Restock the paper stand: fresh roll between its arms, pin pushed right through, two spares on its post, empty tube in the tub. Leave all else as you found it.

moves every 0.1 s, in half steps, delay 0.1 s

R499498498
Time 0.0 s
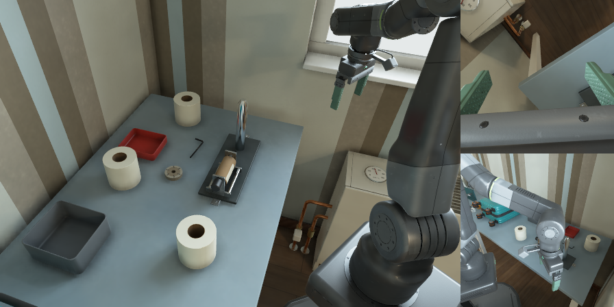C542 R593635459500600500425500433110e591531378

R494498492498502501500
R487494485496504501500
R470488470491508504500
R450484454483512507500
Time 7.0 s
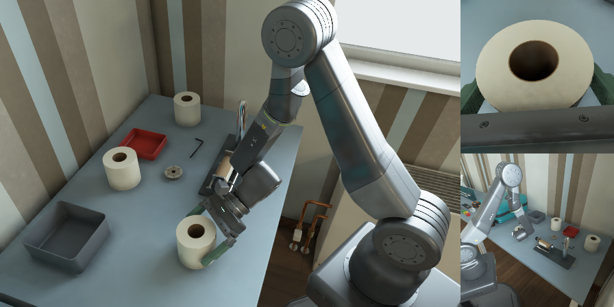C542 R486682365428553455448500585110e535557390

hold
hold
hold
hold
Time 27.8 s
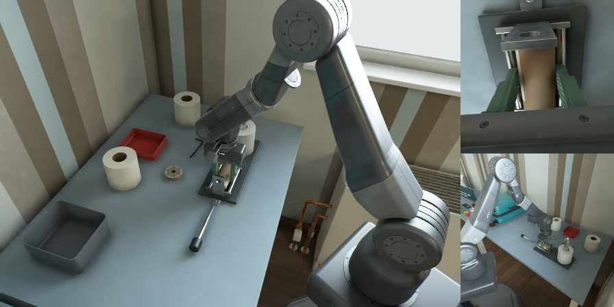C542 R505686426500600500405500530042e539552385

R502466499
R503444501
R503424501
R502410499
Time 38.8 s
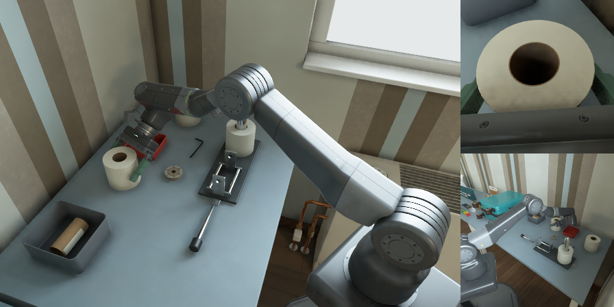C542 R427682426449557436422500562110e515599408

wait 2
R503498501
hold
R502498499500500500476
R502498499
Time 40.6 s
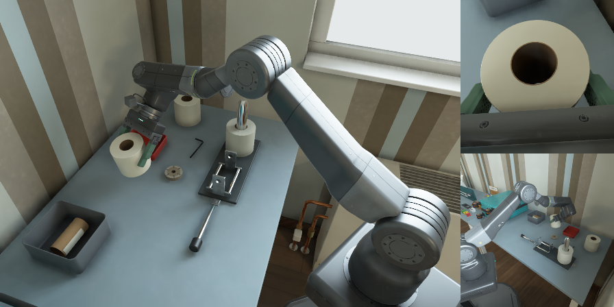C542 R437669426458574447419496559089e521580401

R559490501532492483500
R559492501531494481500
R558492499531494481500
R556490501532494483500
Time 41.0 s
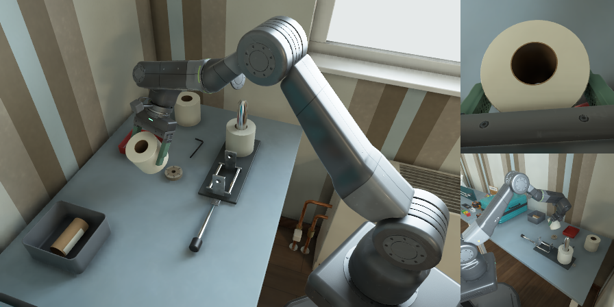C542 R448667426470588463416494554089e525568393

R557488502532494483500
R559488501532494483500
R559488501532494483500
R557488502533494480500
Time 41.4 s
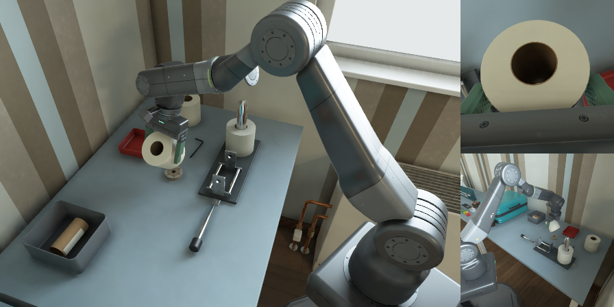C542 R462665427484598487412492547089e530558384

R557488502531494481500
R557486502532494483500
R559486501532494483500
R557484502532494483500
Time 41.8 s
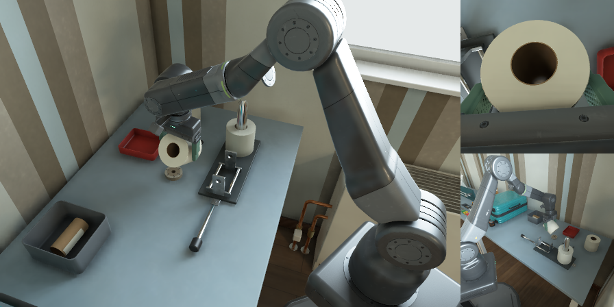C542 R475662427498599511409493541089e535551376

R557484502532492483500
R557484502532494483500
R557484502532494483500
R557484502532494483500
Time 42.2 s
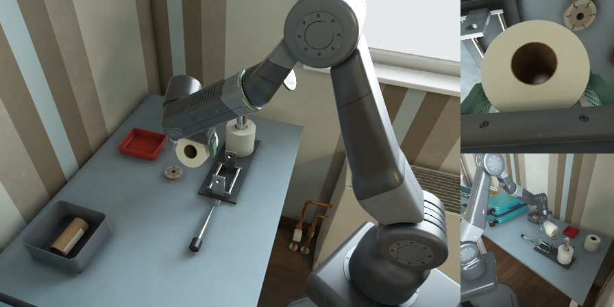C542 R487659428509593535406496535089e540546370

R556484501530494484500
R558492499523496487500
R559502498514496493500
R551510497507498496500
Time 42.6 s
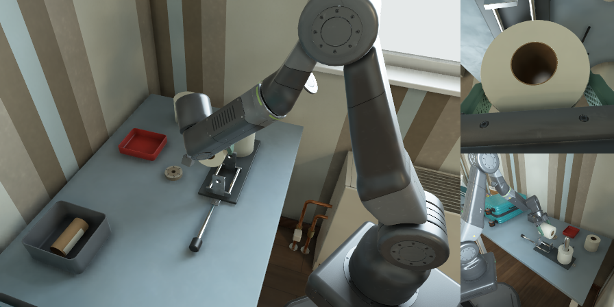C542 R499657428517583553405499531089e543543366

R538512496
R522508497
hold
hold
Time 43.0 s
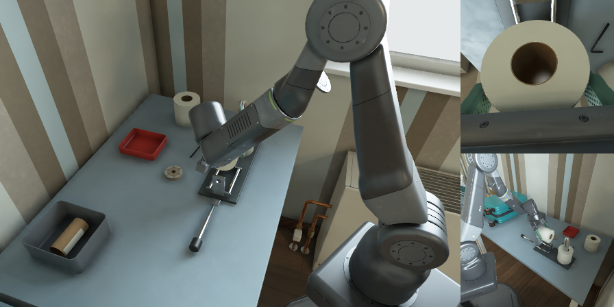C542 R506660428517582554405500530089e546541366

hold
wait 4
R502510499
R502524499503500501500
R502536499
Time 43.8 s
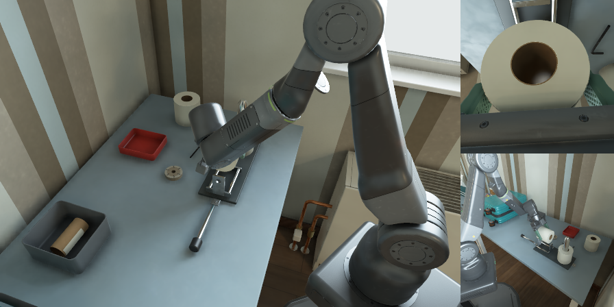C542 R506661428517582554405500530089e545542366

R502542499
R502548499
R503550501
R503548501
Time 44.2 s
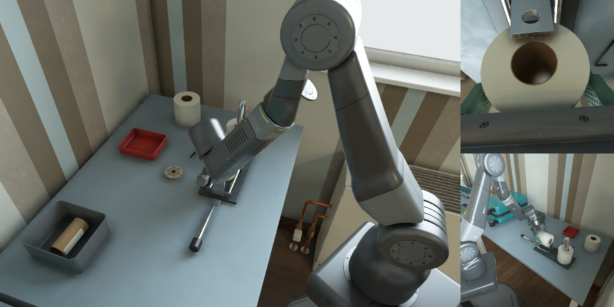C542 R506672427518582555405500530089e538547369

R502542499
R502528499
R502516499
hold
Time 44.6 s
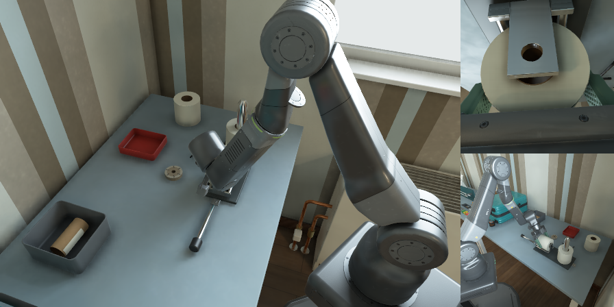C542 R506680428518582555405500530089e532552372

R502500499
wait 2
R503498501500500500521
hold
R502498499
hold
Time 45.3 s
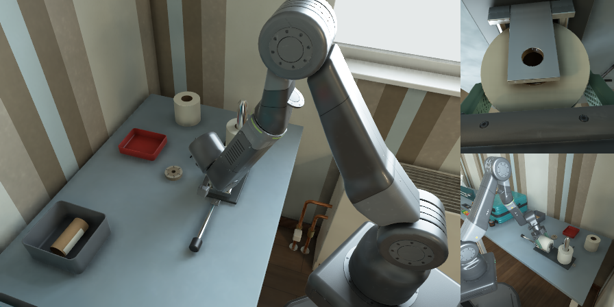C542 R506680428517582555405500530097e532552373

hold
hold
R502494499
R501486497
R501470494
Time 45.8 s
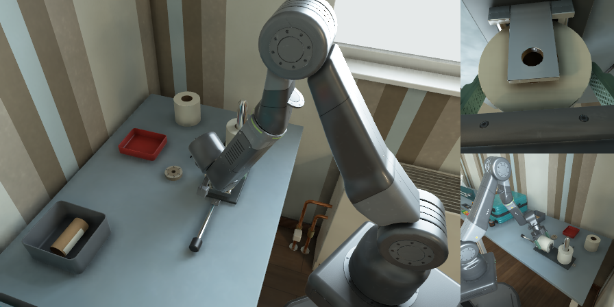C542 R506680428517582555405500530110e532552372

R500452490
R498442482498500501500
R493444471494500502500
R487458456488500503500
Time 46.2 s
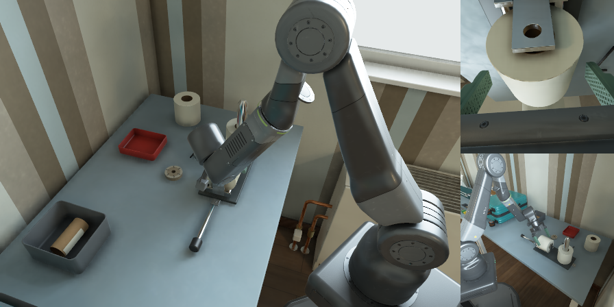C542 R505671425517582555405500530110e538547368

R483478439482500505500
R477498424476500507500
R474512411471500510500
R470520407469500511500
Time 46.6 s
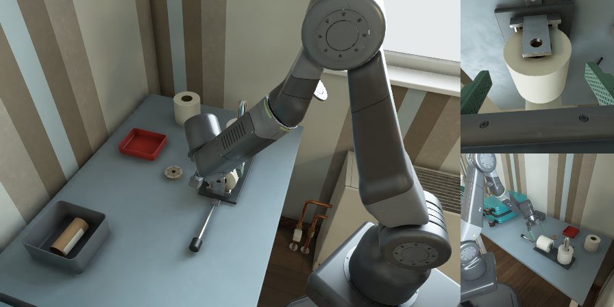C542 R501666412514589543405500530110e543542361

R472522405468500510500
R471520404466500511500
R471520404466500511500
R473520407468500510500
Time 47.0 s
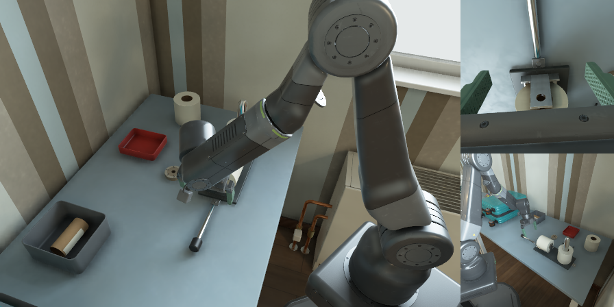C542 R494670391506598521405500530110e543541355

R475518413468500510500
R481512429474500508500
R486508451482502505500
R492504474489500502500
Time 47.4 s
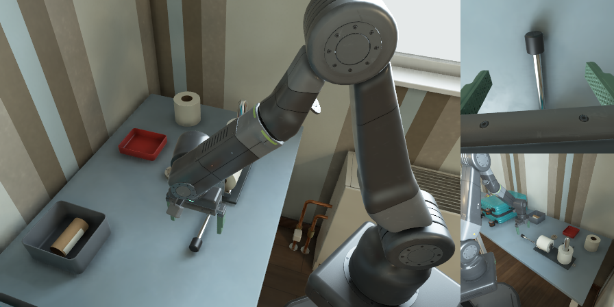C542 R489674373499600499405500530110e541542352

hold
R502500499498500501500
hold
hold
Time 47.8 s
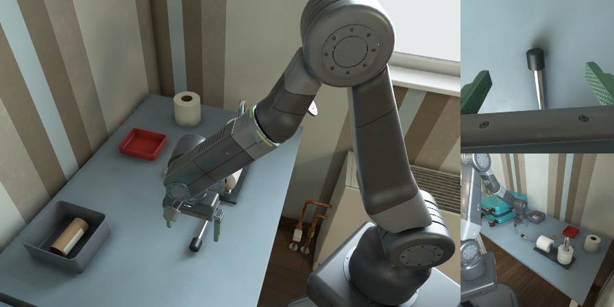C542 R487675369498600494405500530110e541542351

R504504502500500500460
R504510502500500500460
R503522501500500500460
R504532499
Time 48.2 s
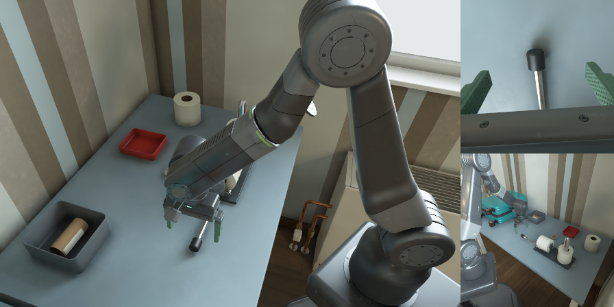C542 R488676369498600494405500530110e540543352

R504544499500500500460
R504550499500500500465
R503548501
R503538501
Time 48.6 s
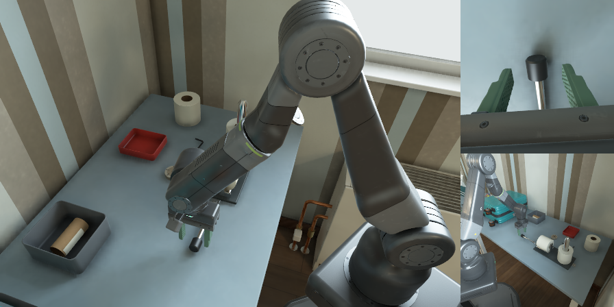C542 R488685369499600494405500530049e533548352

R503526501
R503514501
R503506501
hold
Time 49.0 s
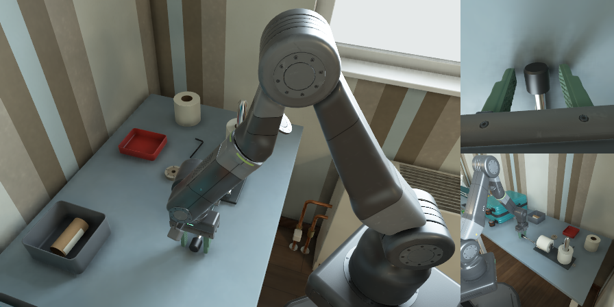C542 R488692369499600494405501530050e528551353

hold
hold
R502498499501500502464
hold
hold
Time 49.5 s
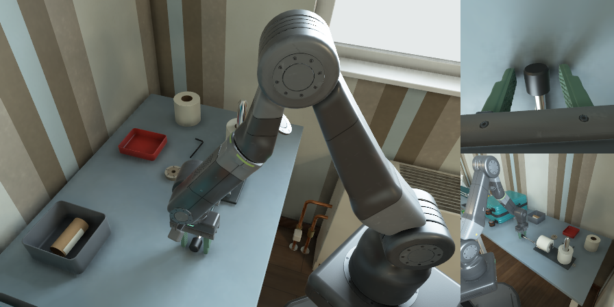C542 R488692369498600495405500530050e528552353

hold
hold
hold
hold
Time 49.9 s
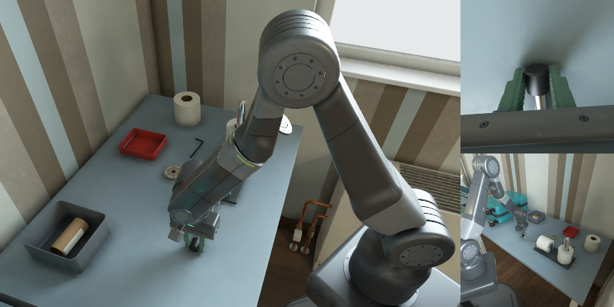C542 R488692369498600495405500530026e528552353

R503498501
R503486501
R503466501
R505448511502500499500
R507436532509500496500
R509446538512502497500
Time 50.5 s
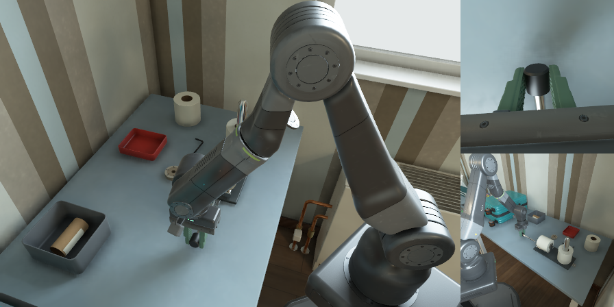C542 R488686370498600495405500530026e533548353

R509474530
R506494520
R504500509
hold
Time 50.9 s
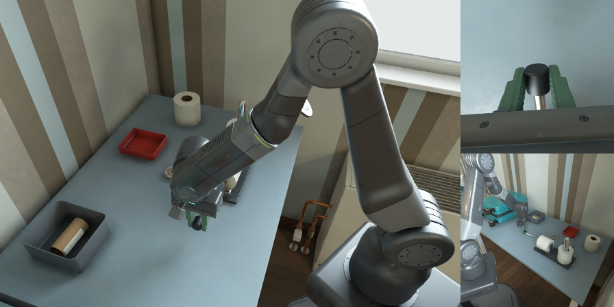C542 R490679377500600500405500531026e538544354

hold
hold
R504498502
R504498507
R506498513
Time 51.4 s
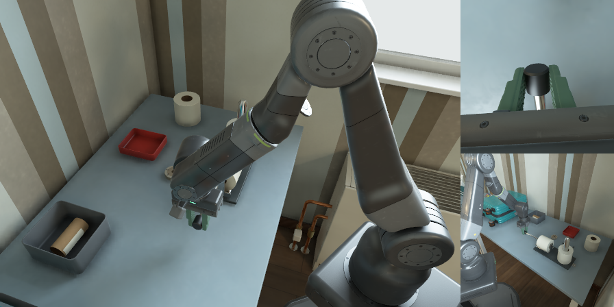C542 R490679377500600500405500531026e538544354

R508498519
R511498527500498500500
R514498534
R517498546
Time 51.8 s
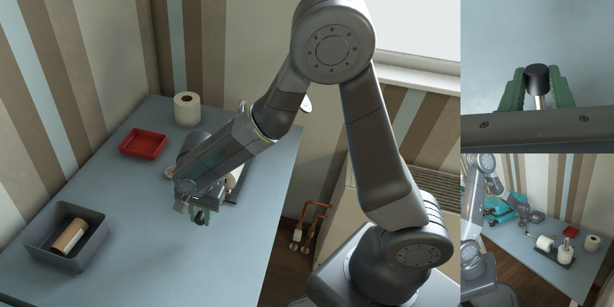C542 R491679380500600500405500530026e538544356

R521498563
R523500569
R523500569
R522500567
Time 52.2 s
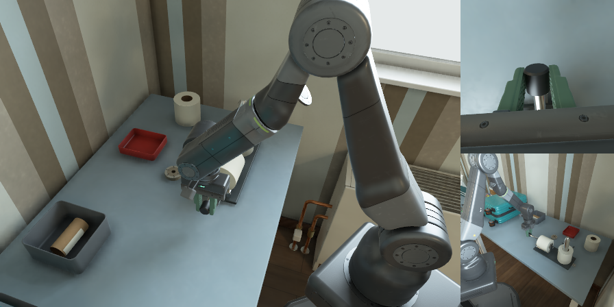C542 R494679390499600499404500529026e539544361

R522500567
R521500563
R519500557
R519500553
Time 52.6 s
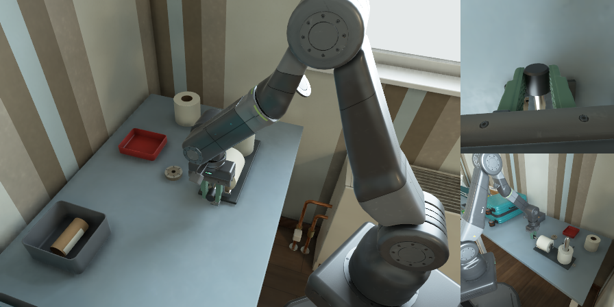C542 R497679401499600498404500530026e540545368

R515500548
R514500539
R511500531
hold
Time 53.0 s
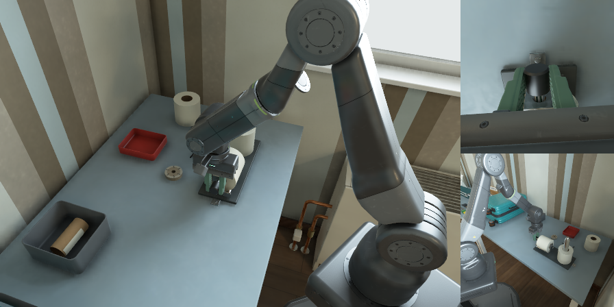C542 R499679407499600499404500530026e541546372

hold
hold
R508500519
R507500522
R510500525
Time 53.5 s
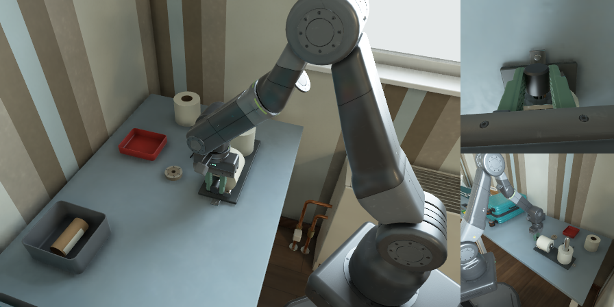C542 R500679408499600499404500530026e541546372

R509500528
R510500525
R509500523
hold
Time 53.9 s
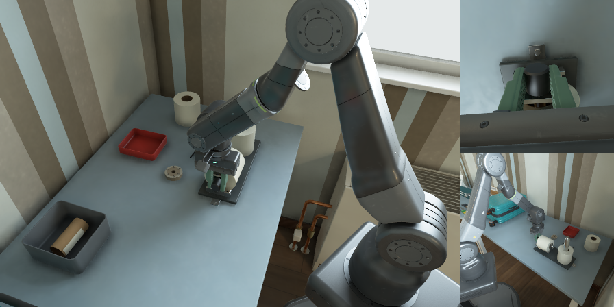C542 R500679409500600499404500530026e541546373

hold
R505500514
R503500505
R502500503
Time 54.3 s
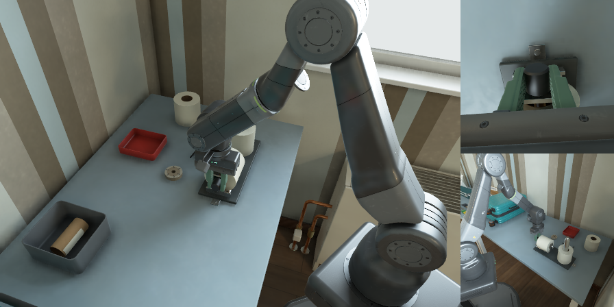C542 R500679409499600498404500530026e541546373

hold
hold
R502498499500500500500 B500500500
hold
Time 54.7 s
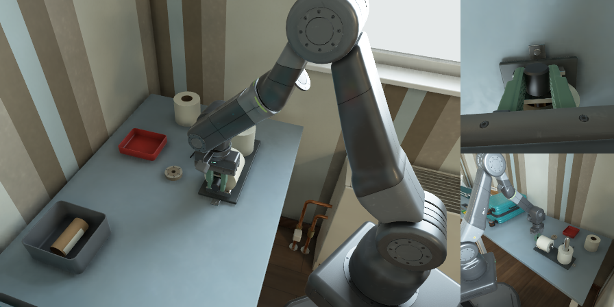C542 R500679409500600499405500530026e541546373

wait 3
R502498499
hold
hold
R502498499500500500540
R502498499500500500540
R502498499500500500540
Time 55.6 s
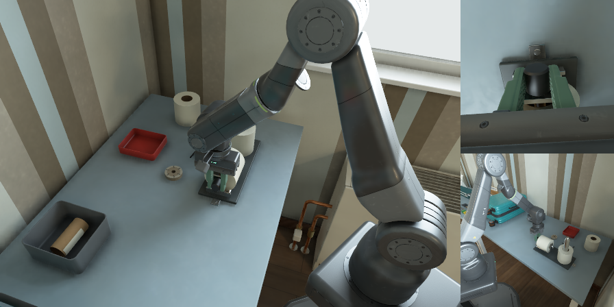C542 R500679409500600499405500530026e541546373

R502498499500500500540
R502498499500500500540
R502498499500500500540
R502500499500500500540
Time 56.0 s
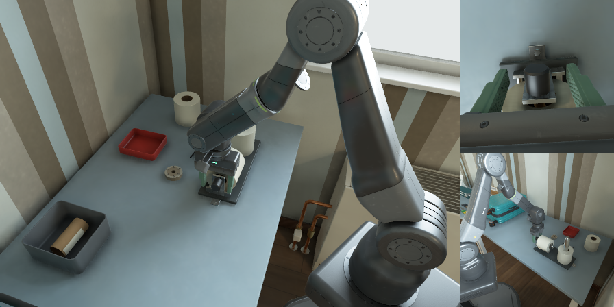C542 R500679409500600499405500530066e541546373

R502500499500500500540
R502498499500500500523
hold
R502494499
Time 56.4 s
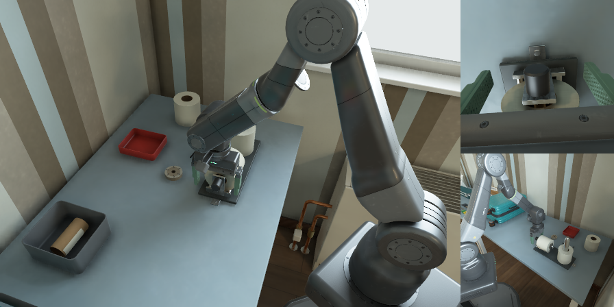C542 R500679409500600499405500530106e541546373

R502480499503500501500
R499462498
R496440498501504502500
R492426506498508504500
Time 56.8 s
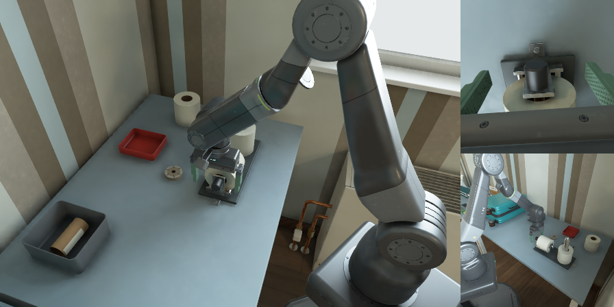C542 R500676409500600500404500530110e544544371

R485438532493514507500
R480458560489522512500
R475470577487528516500
R472474584488528518500
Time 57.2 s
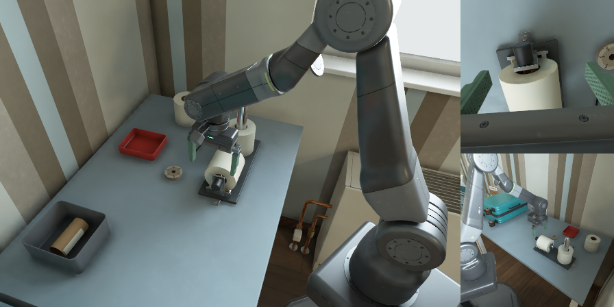C542 R496662416494600496409496540110e550540372

R472476584488528518500
R472476584487530516500
R474476586487530516500
R475478585488530518500
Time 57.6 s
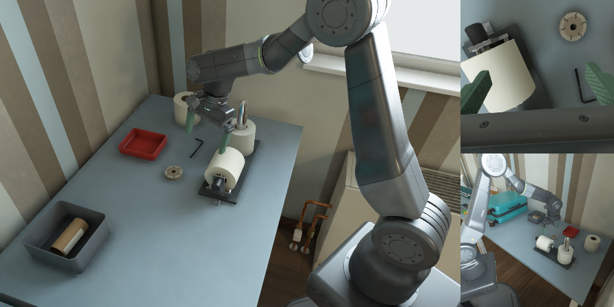C542 R490656434479597489421490560110e550544383

R478484585490530517500
R479488587490528517500
R480494588488528518500
R483500589488530518500
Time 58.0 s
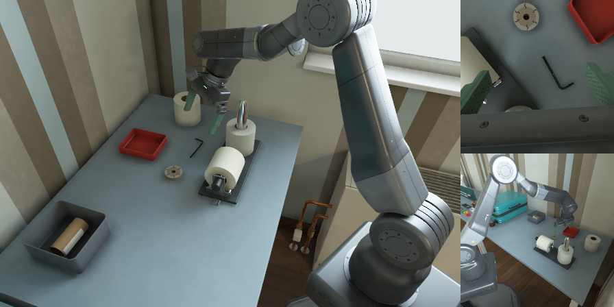C542 R484653454464592486438488577110e550550395

R485506588488530518500
R487510588488530518500
R490514589488530518500
R491516590488530518500
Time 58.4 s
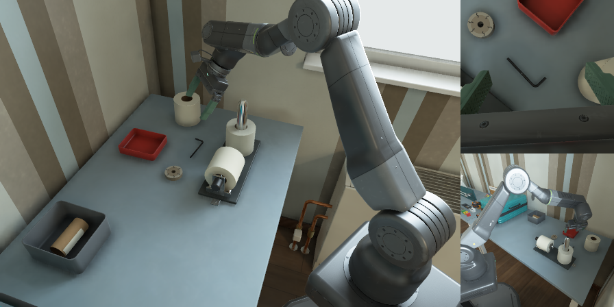C542 R480654474450585487459490590110e549560408

R491516590488530518500
R493518589490530517500
R494516587490528517500
R493514579491526516500
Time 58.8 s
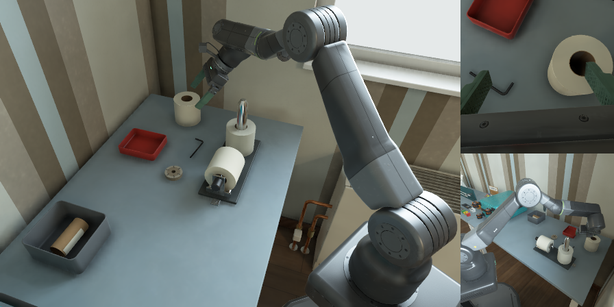C542 R478658494437577492481495598110e550572421

R495510557493518512500
R495504532496510508500
R499500513498506504500
hold
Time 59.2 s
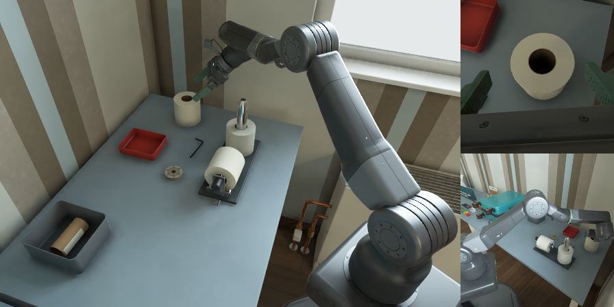C542 R477661508429571497496500600110e551582429

R501498497
hold
R499502498
R496508498
